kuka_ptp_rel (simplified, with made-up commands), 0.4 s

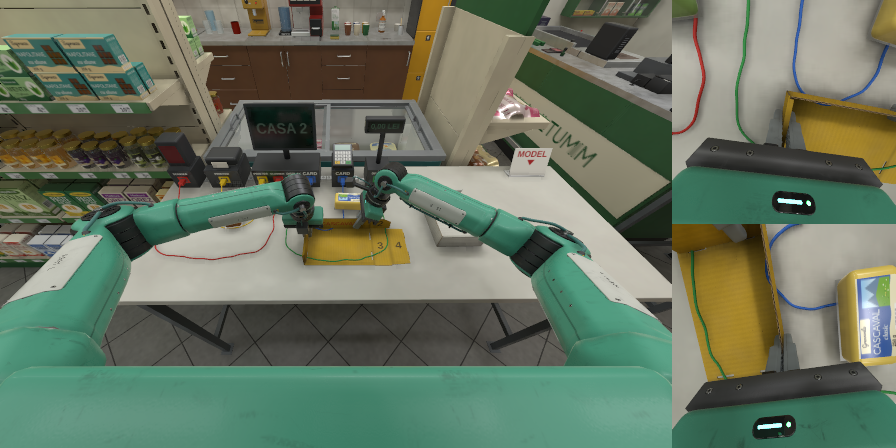R joints 60 31 -69 91 -103 76 -36, 610 -70 24, 0 37 -93, 100 0 0, 1. L joints 68 31 -84 104 -119 87 73, 573 93 25, 18 1 -98, 1 -100 0, 6. Torso joints 671. Base. Head 0 50. Camera 132 0 598, 64 0 -77, 0 -100 0

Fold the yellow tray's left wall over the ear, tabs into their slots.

R: PTP_REL {A1 0.03, A2 -0.07, A3 0.00, A4 -0.15, A5 0.04, A6 0.02, A7 -0.08}
R: GRIP(0.0)
L: PTP_REL {A1 -0.57, A2 0.43, A3 0.18, A4 -0.08, A5 -0.10, A6 -1.25, A7 -0.58}
L: GRIP(5.1)
